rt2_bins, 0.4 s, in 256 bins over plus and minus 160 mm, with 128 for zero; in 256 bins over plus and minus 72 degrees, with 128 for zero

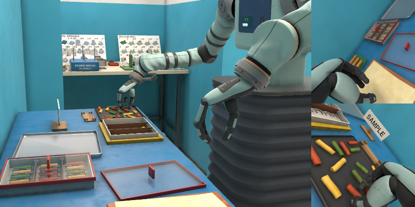R 397 -421 823, -1 1 -100, 97 25 0, 9, tips 13 24 105, 13 54 106, 6 36 62. L 388 430 963, 0 0 -100, -98 17 0, 22, tips 13 -22 105, 17 -56 106, 3 -57 105. Base. Camera 673 1021 1166, -26 -94 -22, -96 26 2

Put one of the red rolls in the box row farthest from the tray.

0 128 129 123 128 128 128 228 128 128 128 128 128 128 128 128 128 128 128 128 128 128 128 185 128 128 128 128 128 128 128 128 128 128 128 128
